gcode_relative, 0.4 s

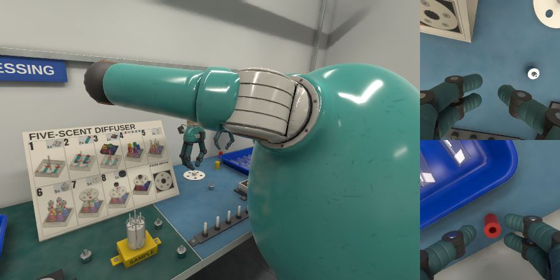R 615 -248 72, 3 6 -100, 44 89 7, 28, tips 0 -23 145, 12 22 146, -12 22 147. L 386 107 131, 0 0 -100, 15 -99 0, 16, tips 0 17 145, 12 -16 146, -12 -16 147. Base. Camera -194 513 436, 74 -61 -28, -62 -78 5

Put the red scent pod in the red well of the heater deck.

T1 G91 G1 X10.1 Y-1.6 Z-4.6
T2 G91 G1 X0.0 Y0.0 Z0.0 A0.0 B0.0 C0.0 S16.4
